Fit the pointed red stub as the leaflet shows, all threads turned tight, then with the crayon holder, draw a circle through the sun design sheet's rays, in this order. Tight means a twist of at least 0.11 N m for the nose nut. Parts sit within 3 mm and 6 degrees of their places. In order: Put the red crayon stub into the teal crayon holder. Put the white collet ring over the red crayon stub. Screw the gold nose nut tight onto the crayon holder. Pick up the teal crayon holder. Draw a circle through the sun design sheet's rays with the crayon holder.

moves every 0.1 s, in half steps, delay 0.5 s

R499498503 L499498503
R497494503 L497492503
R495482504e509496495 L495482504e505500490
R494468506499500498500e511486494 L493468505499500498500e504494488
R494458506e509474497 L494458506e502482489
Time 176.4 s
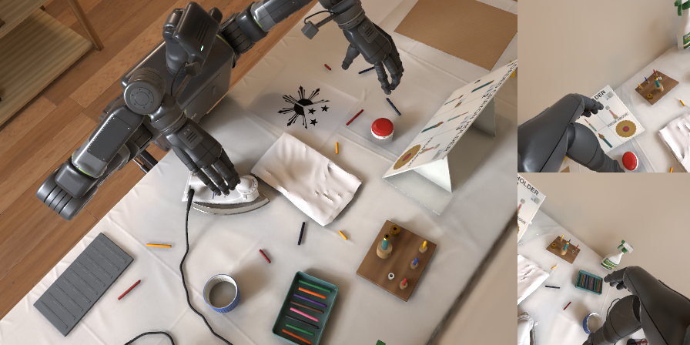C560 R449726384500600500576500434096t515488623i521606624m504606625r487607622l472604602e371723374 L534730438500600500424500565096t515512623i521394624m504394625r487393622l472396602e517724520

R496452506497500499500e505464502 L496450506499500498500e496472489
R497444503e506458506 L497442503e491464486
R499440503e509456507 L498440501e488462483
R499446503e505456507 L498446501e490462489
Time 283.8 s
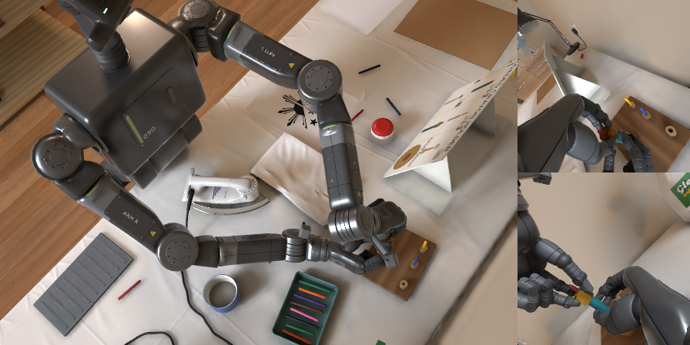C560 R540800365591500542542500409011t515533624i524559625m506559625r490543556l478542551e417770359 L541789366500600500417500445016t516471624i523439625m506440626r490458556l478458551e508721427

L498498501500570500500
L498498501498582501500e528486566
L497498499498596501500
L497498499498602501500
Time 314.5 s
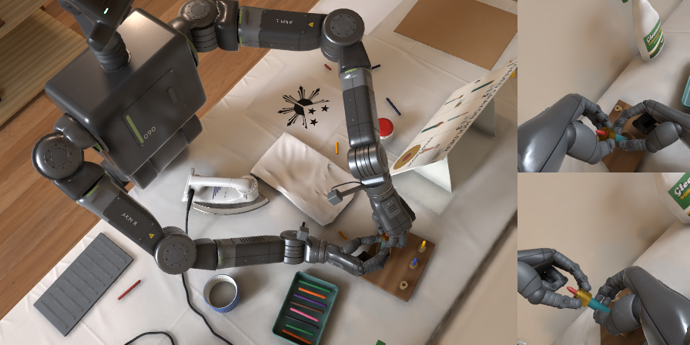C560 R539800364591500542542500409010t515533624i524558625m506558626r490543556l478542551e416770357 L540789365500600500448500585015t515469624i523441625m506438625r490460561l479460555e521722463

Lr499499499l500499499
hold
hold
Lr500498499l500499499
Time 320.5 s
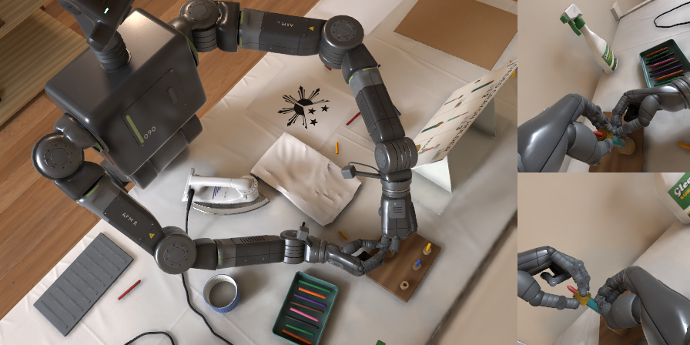C560 R539800364591500542542500409000t518549620i524556625m505543619r490543556l478542551e416770357 L541789365500600500502500600011t512468624i522447623m506437625r490457556l478458551e520727462

Rm500501501
hold
Rt498501500r500500499
Rt498498500i499497499m501505502 Lt504477491m499516492
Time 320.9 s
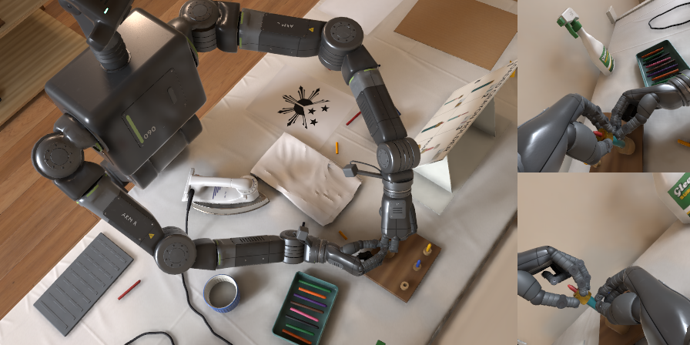C560 R538800364591500542542500409000t518547623i524558626m506546623r490540565l479539559e416770357 L541789365500600500505500600011t512468623i522447623m506437626r490457556l478458551e520727462

Rt498489502i500504500m501513503r500499501l501500501
Rt498481502i500510500m501519503r500500502l500500501
R498496501t498480502i500510500m501516502l500500502
Ri499509500m500516503r500500502
Ri499504500m500509501l500499501
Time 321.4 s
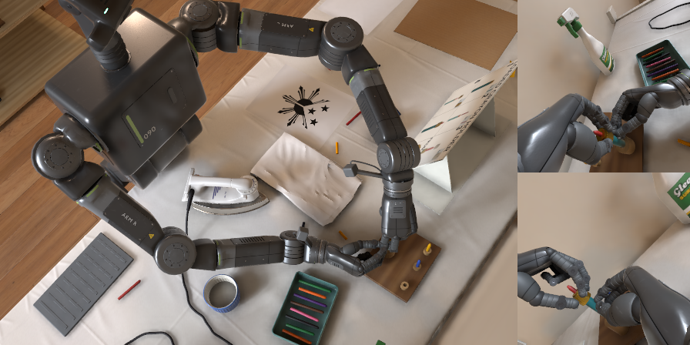C560 R538800364591500542542500409000t517547622i525556626m505545622r490541563l478540558e416770357 L541789366500600500505500600011t512468623i523447623m506437626r490457556l478458551e520727462

Rm500504501 Lt504477491m500517492
hold
Rm500499500
L496496499
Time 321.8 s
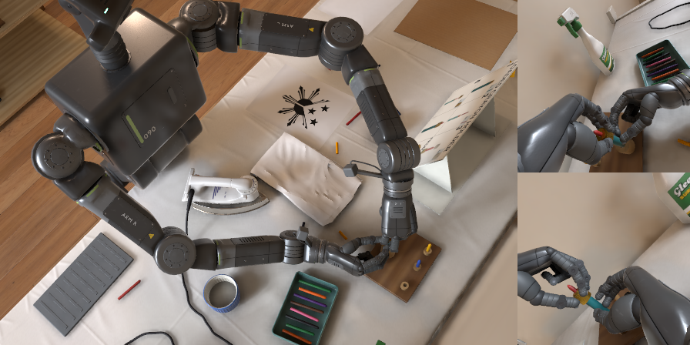C560 R538800364591500542542500409016t516531624i524564626m507560624r490541565l478540559e416770357 L541790366500600500505500600011t513467623i523447623m506437625r490457556l478458551e520727462

hold
hold
Lt503482494i499500501m499515494
Rt499499500i500501500m500501500 Lt502489497i500499501m499510496
Lt501497499i500500499m500503499
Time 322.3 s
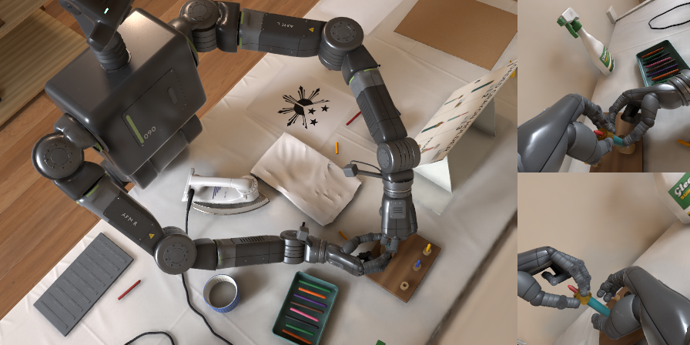C560 R539800364591500542542500409027t516526624i523568626m507568626r490540566l478539560e416770357 L541790365500600500505500600011t514467623i523447623m507437625r490457556l478458551e520727462

Lt499500500i500500499m500499500
Lt499501500i500499500
Lt500501500i500498500m500498500
Lt500502500i500498500
Lt500506499i500490500m500494499r500501502l500501501
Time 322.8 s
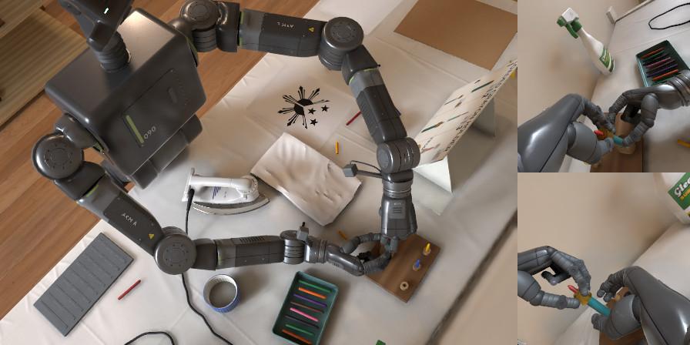C560 R539800364591500542542500409027t515526624i523568626m507568626r490540566l478539560e416770357 L541789365500600500505500600012t514468624i523445625m507437626r490457556l478458551e520727462

Lt501507500i500488501m500494499r500502504l500502504
Lt501505501m500496500r500501503l501503504
Lt501502501i500494501m499500500r500501506l501501505
L498498501
R503498503 L503498501r500500504l500500503
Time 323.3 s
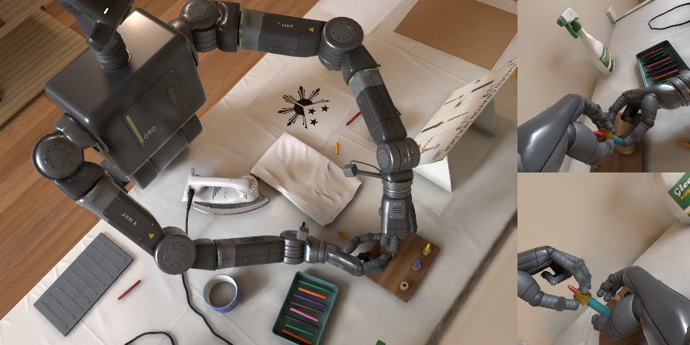C560 R539800364591500542542500409028t515525624i523569626m507569626r490540566l478539560e416770357 L541789365500600500505500600018t514471624i523443624m507434626r490457556l478458551e520727462

R508498504 L507496502500496500500r500500502l501501502
R510496505 L507496502500482500500r500500502l500500502
R508496504 L503496501500466500500
R503496503 L497496499500458500500r500501501l500500501
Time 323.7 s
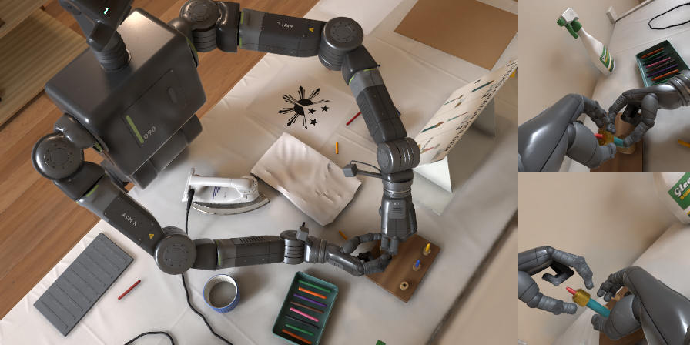C560 R539800364591500542542500409028t515525624i523569626m507569626r490540566l478539560e416770357 L541789365500600500505500600032t514477624i523431625m506429625r490459562l478461556e520727462

L496496499499456498500r500501501
L496498499499456498500
L498498501500456500500
L498496501500456500500
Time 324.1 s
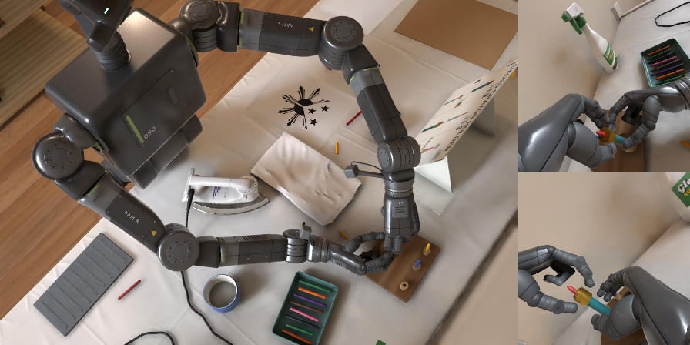C560 R540800365591500542542500409028t515525624i523569626m507569626r490540566l478539560e418770358 L542789366500600500497500600032t515477624i523430625m506430625r490459565l479461559e520727462

L497496499500460500500e499490492
L497496499500474500500
hold
L497498499500498500500
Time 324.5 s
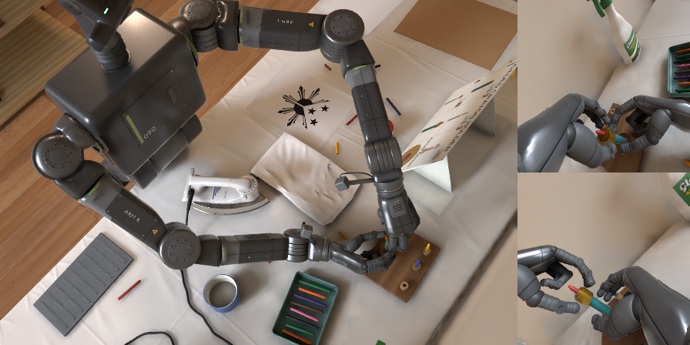C560 R541800365591500542542500409028t515525624i523569626m507569626r490540566l478539560e418769359 L542789366501600500468500595032t515477624i523430625m506430625r490460566l478461560e521724464

R498498501
hold
Rt500501500i500499500m500499500
Rt500503500i500498500m500498500
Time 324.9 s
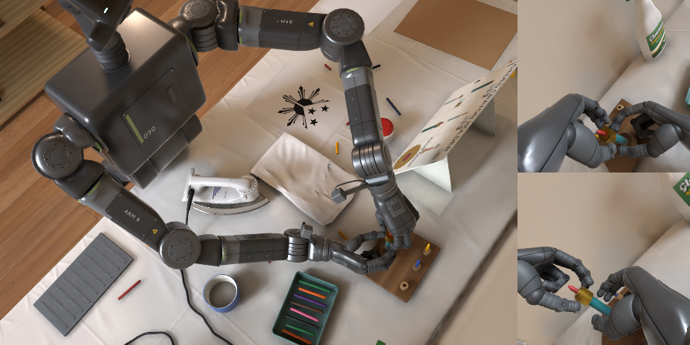C560 R541800365591500542542500409028t515525624i523569626m507569626r490540566l478539560e418769359 L542789366500600500447500585032t515477624i523430625m506430625r490460566l478461560e521722463

R499496498t501509498i500495499m500495498r500500498l501501499
Rt500505500i500494500m500494500r499500500l501500500
Rt500503500i500495500r500500501
R498498501t500501501i500496500m500496501r500500501 L496498501
Rt500502501i500495500m500495500
